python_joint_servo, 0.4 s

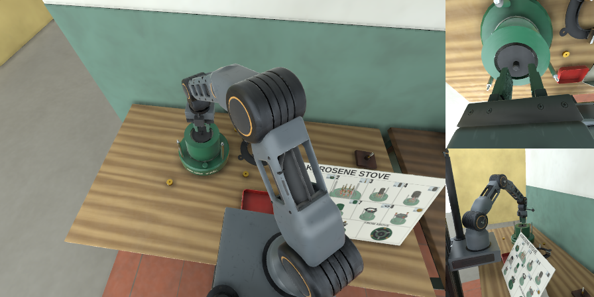R joints -39 42 87 -1 52 34, 464 328 211, 0 -1 -100, 10 -100 1, 32. Torso joints 587. Base. Head 9 58. Camera 7 178 820, 52 8 -85, 16 -99 0
arm.servo_j([-0.685, 0.732, 1.511, -0.009, 0.908, 0.594])
arm.gripper.move(0.032)
torso.move(0.587)
base.move(0.000, 0.000, 0.000)
head.move(0.160, 1.019)

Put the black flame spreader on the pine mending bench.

arm.servo_j([-0.698, 0.743, 1.495, -0.004, 0.910, 0.604])
